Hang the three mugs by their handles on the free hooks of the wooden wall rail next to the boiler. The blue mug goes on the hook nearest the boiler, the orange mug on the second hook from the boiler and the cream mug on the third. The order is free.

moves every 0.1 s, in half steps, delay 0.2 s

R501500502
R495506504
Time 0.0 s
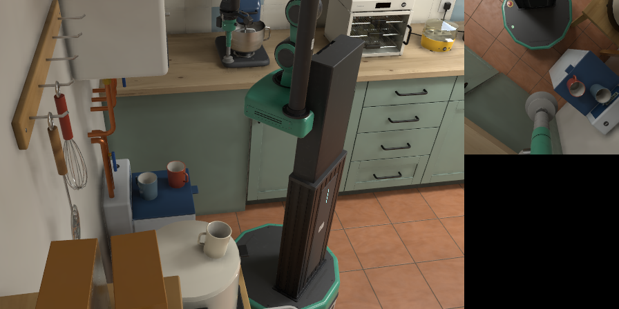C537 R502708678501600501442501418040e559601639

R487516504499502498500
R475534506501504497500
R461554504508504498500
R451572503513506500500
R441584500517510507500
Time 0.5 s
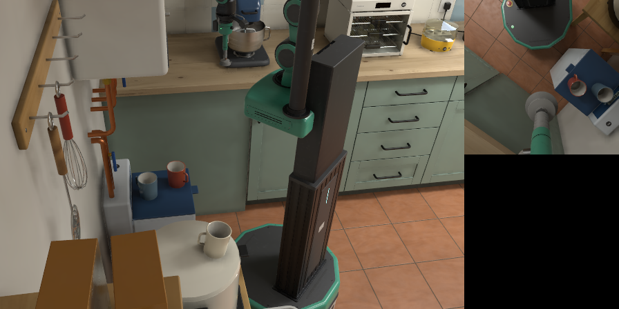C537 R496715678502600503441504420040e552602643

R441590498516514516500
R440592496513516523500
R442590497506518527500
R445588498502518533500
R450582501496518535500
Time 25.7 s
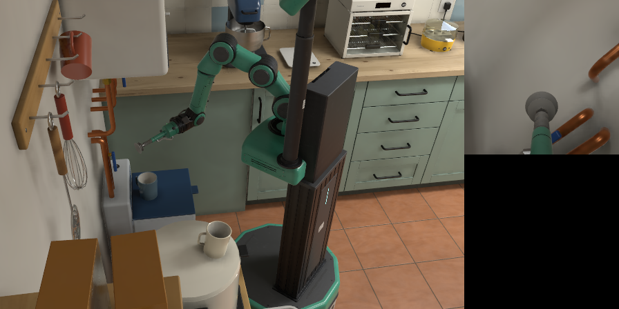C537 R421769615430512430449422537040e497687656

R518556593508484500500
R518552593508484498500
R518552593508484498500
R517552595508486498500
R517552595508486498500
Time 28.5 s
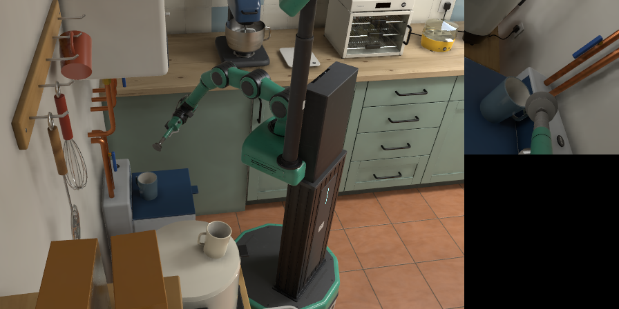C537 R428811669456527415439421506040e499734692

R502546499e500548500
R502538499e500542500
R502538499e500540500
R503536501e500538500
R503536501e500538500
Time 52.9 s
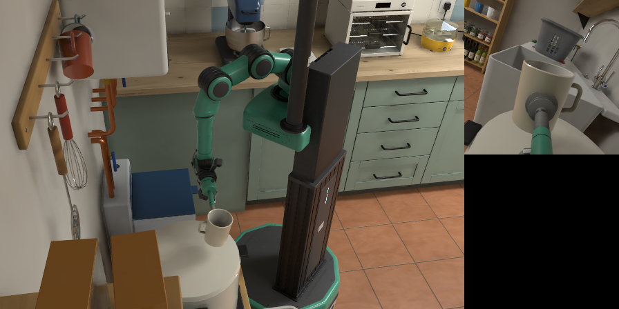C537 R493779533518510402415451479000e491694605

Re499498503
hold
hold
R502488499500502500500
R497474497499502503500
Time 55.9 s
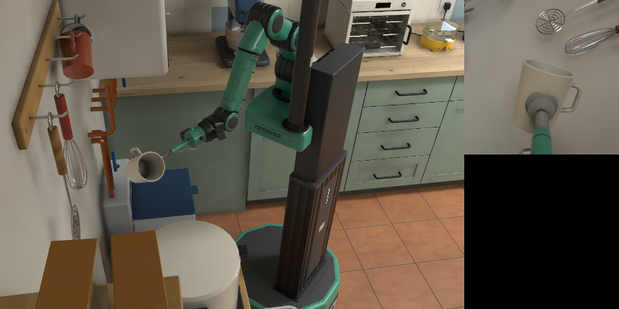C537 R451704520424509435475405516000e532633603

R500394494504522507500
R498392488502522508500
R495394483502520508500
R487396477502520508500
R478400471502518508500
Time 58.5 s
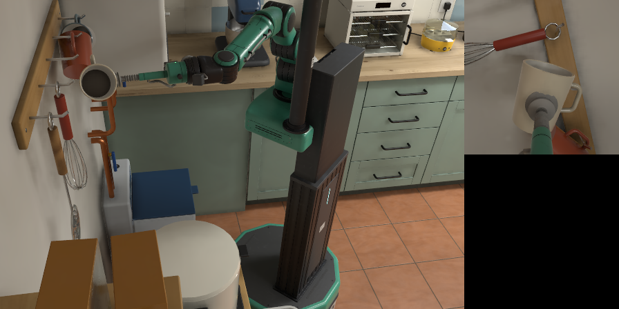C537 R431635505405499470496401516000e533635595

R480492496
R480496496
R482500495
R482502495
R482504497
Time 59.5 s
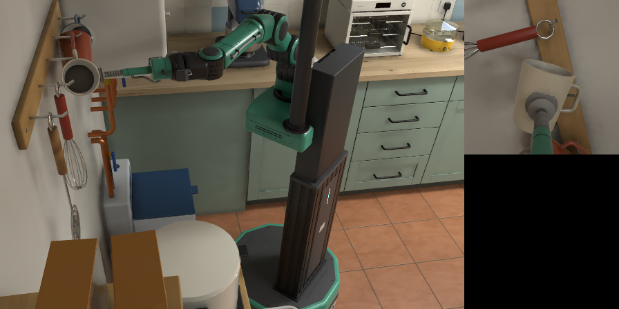C537 R423633504405498470497401516000e528639592

R482506497500502500500
R483508499
R485510500
R490510501
hold
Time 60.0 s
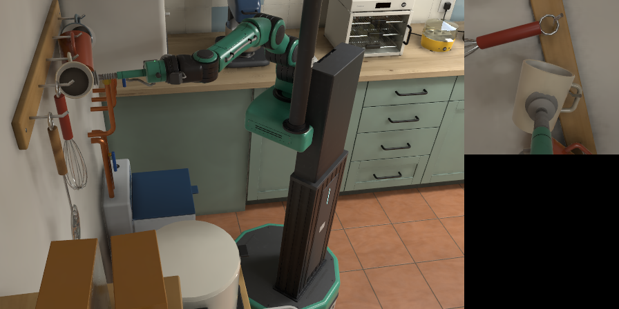C537 R420635504404498471497401516000e526641591

hold
R496504499499500498530
hold
hold
hold
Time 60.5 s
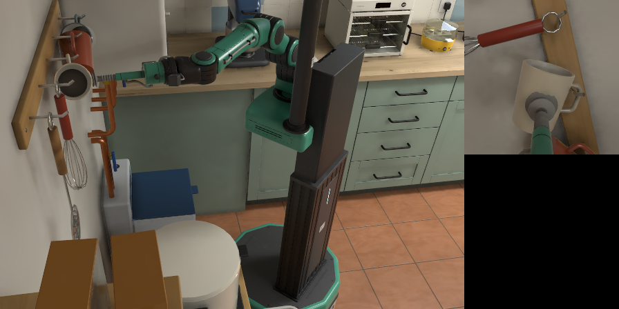C537 R419635504404498471497401516000e526641591

hold
hold
R511492509
R514498510
R521502512
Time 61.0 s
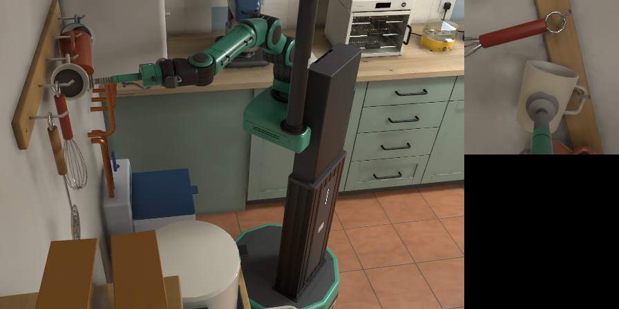C537 R419636503404498471497401517040e527640592

R537500518
R551500524
R567498534
R576500541
R578498547
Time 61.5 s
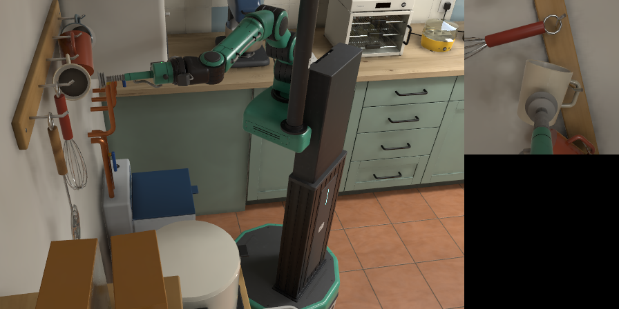C537 R428636507405498470497401517040e534632598

R574500548
R563502547e534466542
R550502541e527472533
R535500533
R524502524
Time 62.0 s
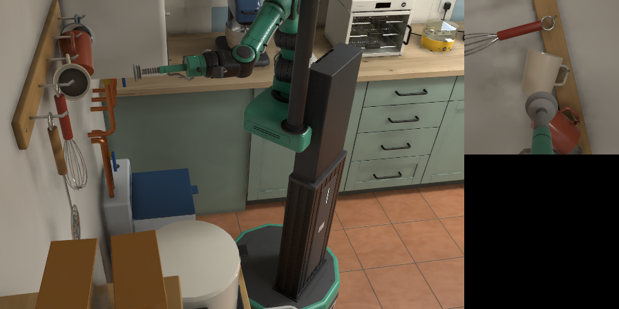C537 R445637517405498470497401517040e543624609

hold
R504498507
R499498504
hold
hold
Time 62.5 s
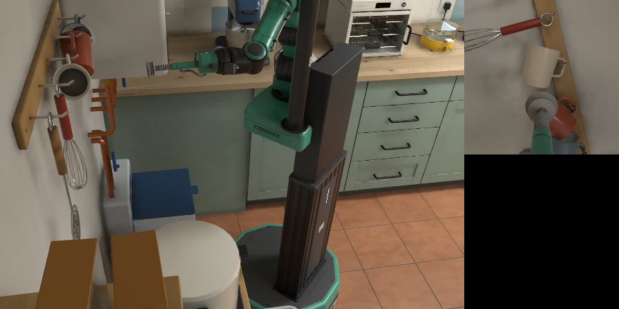C537 R451637521405498470497401517040e547621613

hold
R500498506501500502500
R498498507
hold
hold
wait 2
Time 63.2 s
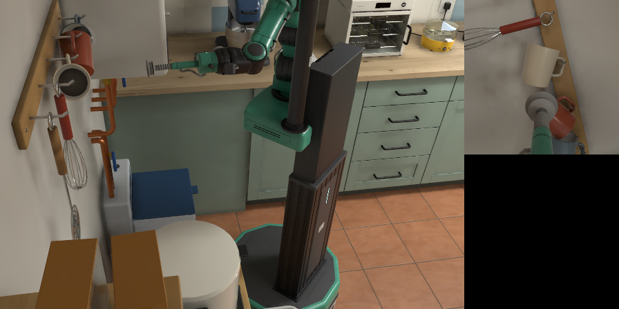C537 R451637521405498470497401516040e547621614

hold
hold
hold
hold
hold
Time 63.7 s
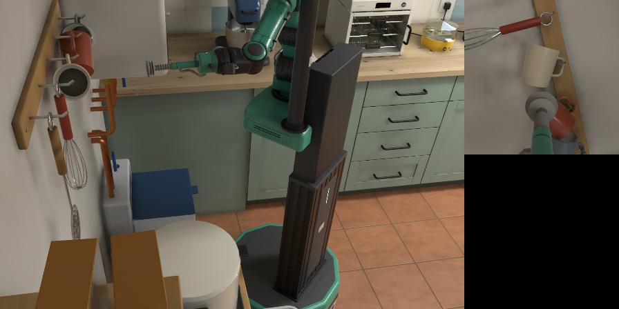C537 R451637521405498470497401516040e547621614

hold
hold
hold
hold
hold
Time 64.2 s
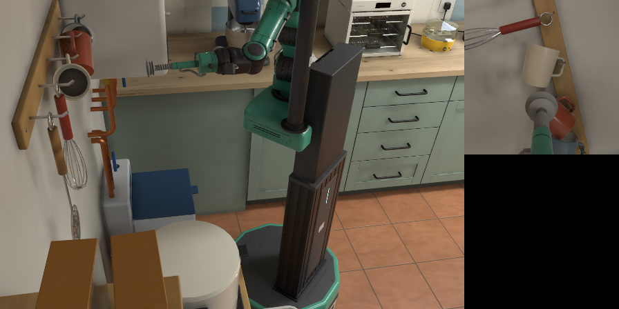C537 R451637521405498470497401516040e547621614

done
